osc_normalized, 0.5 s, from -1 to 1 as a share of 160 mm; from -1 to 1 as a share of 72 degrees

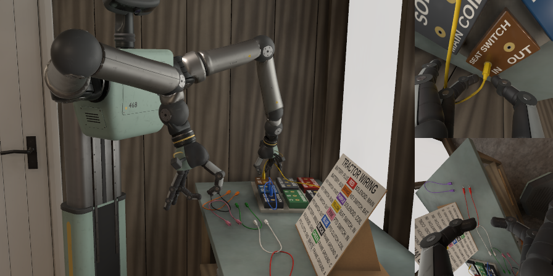R 457 -131 237, 36 10 -93, -88 -28 -38, 22, tips 0 -21 129, 23 103 129, 0 19 130, -23 102 129. L 180 729 80, -31 27 -91, -39 -91 -13, 19, tips 0 21 145, 23 -78 145, 0 -16 146, -23 -43 151. Base. Camera 1089 -1051 606, -55 81 -19, 82 57 1

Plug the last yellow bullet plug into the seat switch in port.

[-0.001, 0.001, 0.000, 0.000, 0.000, 0.000, 0.65, 0.000, 0.000, 0.000, 0.000, 0.000, 0.000, 0.000, 0.000, 0.000, 0.000, 0.000, 0.000, 0.076, -0.077, 0.217, 0.002, -0.005, -0.088, 0.68, 0.000, 0.000, 0.000, 0.000, 0.000, 0.000, 0.000, 0.000, 0.000, 0.000, 0.053, -0.020, 0.000, 0.000, 0.000]
